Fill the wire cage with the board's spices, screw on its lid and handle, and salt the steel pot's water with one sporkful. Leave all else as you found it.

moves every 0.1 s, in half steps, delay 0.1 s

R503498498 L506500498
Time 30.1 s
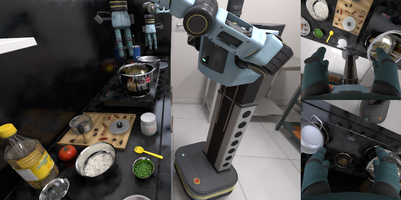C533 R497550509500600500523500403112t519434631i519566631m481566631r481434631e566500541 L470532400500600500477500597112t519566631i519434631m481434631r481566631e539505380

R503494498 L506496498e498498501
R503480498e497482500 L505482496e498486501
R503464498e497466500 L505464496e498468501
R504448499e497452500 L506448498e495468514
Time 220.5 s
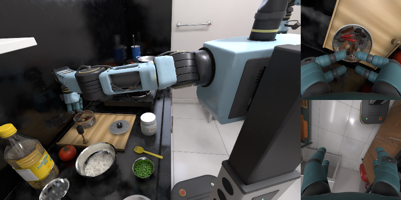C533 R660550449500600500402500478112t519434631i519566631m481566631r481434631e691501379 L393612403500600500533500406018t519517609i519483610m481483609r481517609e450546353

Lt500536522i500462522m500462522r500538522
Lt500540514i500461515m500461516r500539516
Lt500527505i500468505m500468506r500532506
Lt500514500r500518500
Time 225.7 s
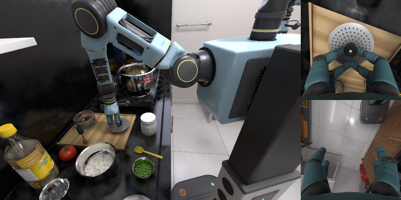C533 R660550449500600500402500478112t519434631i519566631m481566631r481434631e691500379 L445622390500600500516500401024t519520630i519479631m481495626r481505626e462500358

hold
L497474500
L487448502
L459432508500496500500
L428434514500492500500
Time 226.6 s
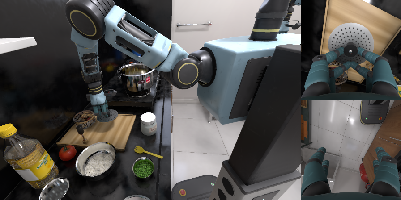C533 R660550449500600500402500478112t519434631i519566631m481566631r481434631e691500379 L427609394500600500522500403024t519520630i519479631m481495626r481505626e461501351

L372500528501484502500
L378500526501484502500
L396506521501486502500
L420512513500490503500
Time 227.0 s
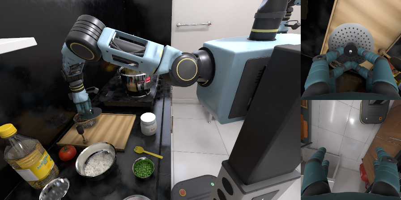C533 R660550449500600500402500478112t519434631i519566631m481566631r481434631e691501379 L404609400501600500532499405024t519520630i519479631m481495626r481505626e454517356

L455518506501494504500
L481520502
L497520500
L500516497
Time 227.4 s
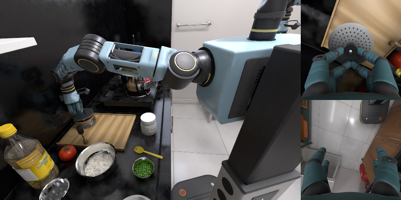C533 R660550449500600500402500478112t519434631i519566631m481566631r481434631e691500379 L393612402501600500537499407024t519520630i519479631m481495626r481505626e452527363

L502510499
hold
hold
hold
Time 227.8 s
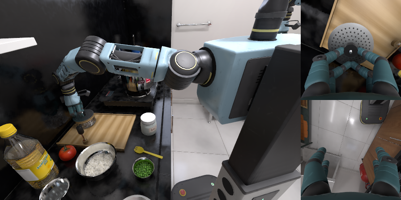C533 R660550449500600500402500478112t519434631i519566631m481566631r481434631e691500379 L393614402500600500536500407024t518520630i519479630m481495626r481505626e452528363

L500504503500528500500
L499506508500558500500
L498506514500592500500
L500506517500614500500i500539477
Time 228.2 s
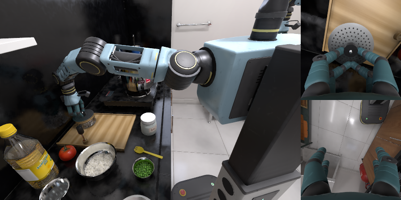C533 R660550449500600500402500478112t519434631i519566631m481566631r481434631e691500379 L393614403500600501515501401024t519520630i519479630m481495626r481505626e452529364

L503506518498626501500
L508506517498630501500
L511506514498632501500
L514506512500632500500
